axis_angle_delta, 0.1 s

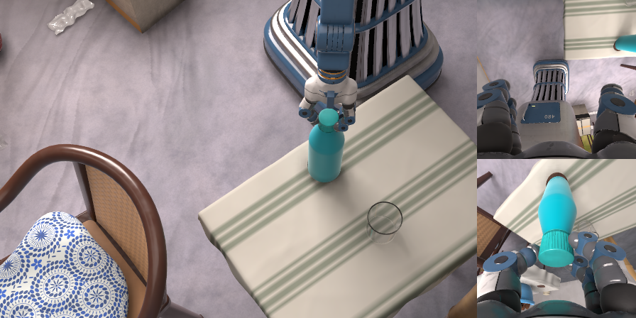R 466 -491 276, 26 -22 -94, 64 77 0, 29, tips 0 -30 114, 21 23 116, -16 21 116. L 439 -88 470, 0 0 -100, 0 -100 0, 115, tips 0 72 116, 15 -71 117, -15 -71 117. Camera 988 -956 1585, -39 18 -91, 56 82 -8

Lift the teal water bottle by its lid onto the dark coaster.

right position: 0.0 0.0 0.0; gripper: 1.5; thumb: 0.0 0.3 -0.1; index: -0.4 -0.5 -0.2; middle: 0.3 -0.4 -0.2
left position: 0.0 0.0 0.0
